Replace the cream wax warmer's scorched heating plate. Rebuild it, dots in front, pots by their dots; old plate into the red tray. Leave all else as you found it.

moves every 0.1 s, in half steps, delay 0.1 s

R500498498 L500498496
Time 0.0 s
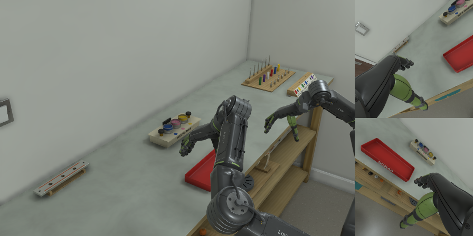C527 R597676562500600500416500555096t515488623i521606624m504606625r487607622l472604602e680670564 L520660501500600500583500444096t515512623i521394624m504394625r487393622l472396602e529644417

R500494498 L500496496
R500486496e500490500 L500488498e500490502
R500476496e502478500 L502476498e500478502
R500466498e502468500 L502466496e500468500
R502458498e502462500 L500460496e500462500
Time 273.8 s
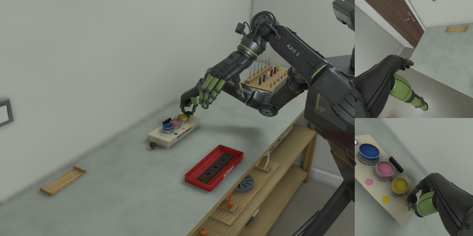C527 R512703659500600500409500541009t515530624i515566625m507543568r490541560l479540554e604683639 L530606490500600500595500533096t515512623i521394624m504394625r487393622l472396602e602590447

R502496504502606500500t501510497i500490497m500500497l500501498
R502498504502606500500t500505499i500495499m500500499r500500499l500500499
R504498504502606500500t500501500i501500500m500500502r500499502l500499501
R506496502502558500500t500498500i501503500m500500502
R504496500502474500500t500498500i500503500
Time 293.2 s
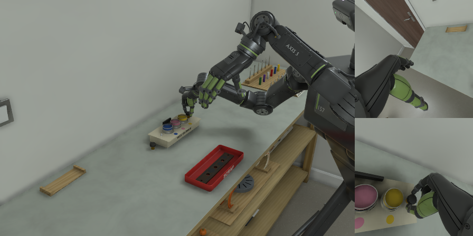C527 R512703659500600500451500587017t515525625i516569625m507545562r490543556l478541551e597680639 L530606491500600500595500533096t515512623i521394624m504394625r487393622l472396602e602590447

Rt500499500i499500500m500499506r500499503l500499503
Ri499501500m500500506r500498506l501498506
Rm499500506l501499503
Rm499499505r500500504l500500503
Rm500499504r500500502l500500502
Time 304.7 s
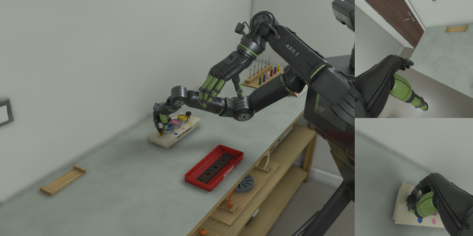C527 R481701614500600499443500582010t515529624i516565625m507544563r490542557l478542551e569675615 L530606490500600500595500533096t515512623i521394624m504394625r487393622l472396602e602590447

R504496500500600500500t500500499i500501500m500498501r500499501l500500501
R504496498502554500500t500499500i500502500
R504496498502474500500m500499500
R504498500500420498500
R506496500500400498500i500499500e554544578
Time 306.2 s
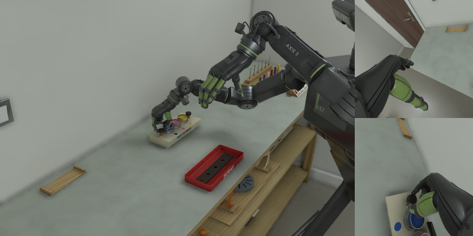C527 R481702614500600500401500485010t516529624i516565625m506543569r490540562l479540556e577670634 L530606491500600500595500533096t515512623i521394624m504394625r487393622l472396602e602590447

R502496498500606502500t500509498i500491498m500500497r500500497l500500498
R500496500500606502500t502507498i500492498m500500497
R500496502500606502500t502508498i500490498m500500497r500501497l500500498
R502496502502606500500t502508498i501492498l500501498
R502496502502606500500t501506499i501494499l500500499
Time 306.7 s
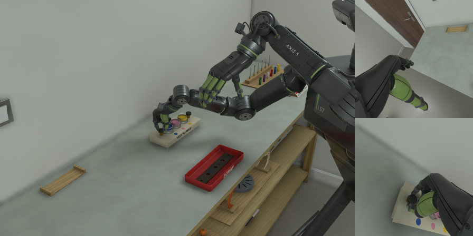C527 R481701614500600499434500575010t515529624i515565625m506543565r490541558l479540553e571675618 L530606490500600500595500533096t515512623i521394624m504394625r487393622l472396602e602590447

R502496502502602500500t500502500i501499500m500500501r500499501l500500501
R504496500502588500500t500499500i500502500
R504496500502522500500t500498500i500503500
R504496500500448500500e531534541
R506498500500408500500
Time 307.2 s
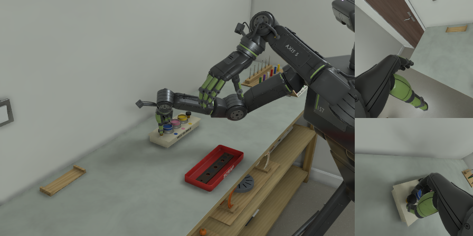C527 R480701614500600500483500599013t515527624i516568625m506543565r491540558l478541553e559666601 L530606490500600500595500533096t515512623i521394624m504394625r487393622l472396602e602590447

R504496498500396500500m500500501r500500501
R504496498500394500500
R502496496500394500500t500499500i499500500m500500504r500500503l501499502e546508585
R502498496500392500500m500500506r500500504l501498503
R502498498498392500500t500502500i499498500m500500508r499500506l500499506
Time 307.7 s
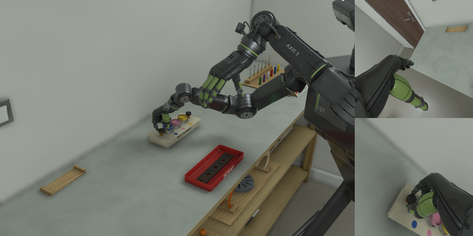C527 R481701614501600501410500543014t515526624i515568625m506543568r491540560l479540555e573676622 L530606490500600500595500533096t515512623i521394624m504394625r487393622l472396602e602590447

R502494498498394500500i500497500m500501505l500500504
R504494500498398500500t500501500i500498500l500500503
R502494500498452502500t501502499i501496499
R500494498498532502500t501507499i501492498m500500498r500501499l500500499
R502496496498584502500t501512497i502487496m500500497r500500497l501500497
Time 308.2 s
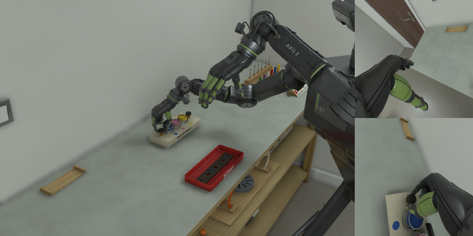C527 R481701615500600500403501476012t515528624i515566625m506544574r490540566l479539560e577669635 L530606491500600500595500533096t515512623i521394624m504394625r487393622l472396602e602590447

R502496496500604502500m500500497
R502496498500608502500t502512497i501488497m500500497r500500497l501501497
R500496498500608502500t503511497m500500497r500500497
R500496500502608502500m500500497l500500498
R502496500502608500500m500500497r500500497l500500498
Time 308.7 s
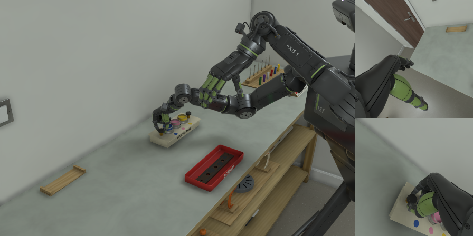C527 R481702614500600499425501566010t514529624i515565625m507544569r490540561l479540556e573675621 L530606490500600500595500533096t515512623i521394624m504394625r487393622l472396602e602590447

R502496500500604500500t501506499i501494499m500500499r500500499l500500499
R502496500500600500500t499500500i500501500m500500502r500500501l500500501
R502496498502568500500t499498500i500503500m500500502
R502496498502492500500
R504496500502430500500
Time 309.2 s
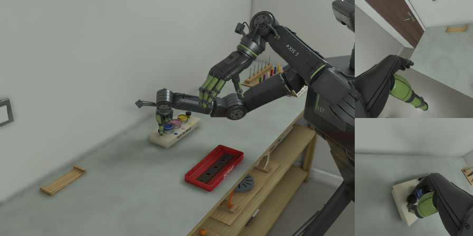C527 R480701614500600500491500600013t513528624i515568625m507544569r490540561l478540555e558666601 L530606490500600500595500533096t515512623i521394624m504394625r487393622l472396602e602590447

R506496502502402500500
R506496498500396500500t500499500m500500501e556532584
R504496498500394498500
R502496496500394498500t501499500r500500501l501500501
R502498496498394500500m500500502r500500502l501500502
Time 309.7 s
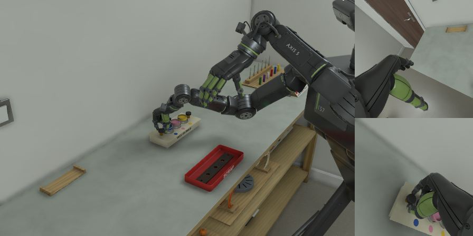C527 R481701614501600501415500553014t513526624i515568625m507544570r490540561l478540556e572675620 L530606491500600500595500533096t515512623i521394624m504394625r487393622l472396602e602590447

R502496498498394500500i500499500m500500505r500500505l500500504
R502496500498396500500t501504499i500496499m500500503r500500503l500500503
R502494500498412500500t501509498i501491498m500500499r500501499l500500499
R502494500498484502500t501500500i500499500m499500501r500500501l500500501
R500496500498560502500t501503500i501495499m499500500r500501500l501500500
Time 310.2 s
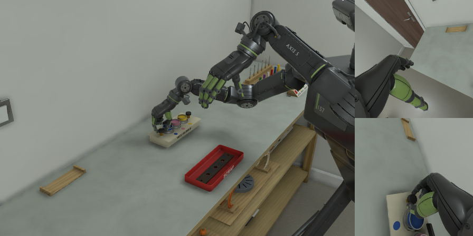C527 R481701614500600501404501470011t515529623i515566625m507544572r490540564l479539558e577670635 L530606491500600500595500533096t515512623i521394624m504394625r487393622l472396602e602590447

R502496498498596502500t500508498i501491498m500500498r500501498l500500498
R502496498500604502500t501511497i501489497r500500497l501500497
R500496500500606502500t501511497i501488497m500500497r500500497
R500496500500608500500t502510498m500500497r500500497l501501498
R502496502502608500500m500500497l500501498
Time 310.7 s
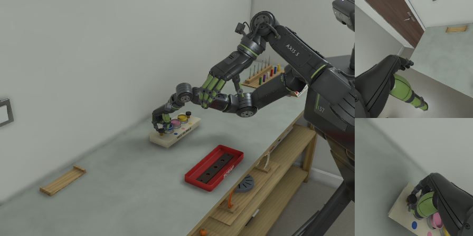C527 R481702614500600499417500556010t514530623i515565625m506544570r490541562l479539556e574675624 L530606490500600500595500533096t515512623i521394624m504394625r487393622l472396602e602590447

R502496502502606500500t501508498i501491498l500500498
R502496500500602500500t500504499i500497499m500500501r500500501l500499500
R504496500500598500500t499500500i500501500m500500502l500500501
R504496498502568500500t500499500i500502500l500500502
R504496498502528500500
